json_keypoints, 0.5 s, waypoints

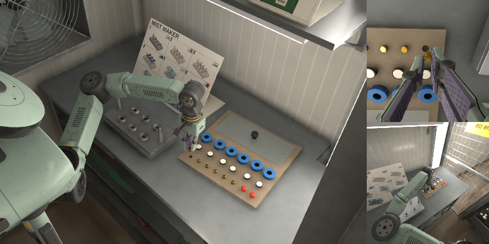R 664 -117 69, 0 0 -100, -12 99 0, 11. Camera 33 -721 1074, 49 50 -71, 71 -70 0
{"arm": {"points": [664.0, -116.5, 189.2, 666.0, -131.8, 69.2, 662.4, -101.4, 69.2]}}

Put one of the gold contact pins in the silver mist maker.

{"arm": {"points": [663.6, -39.7, 262.9, 665.4, -53.4, 142.9, 662.1, -25.8, 142.9]}}
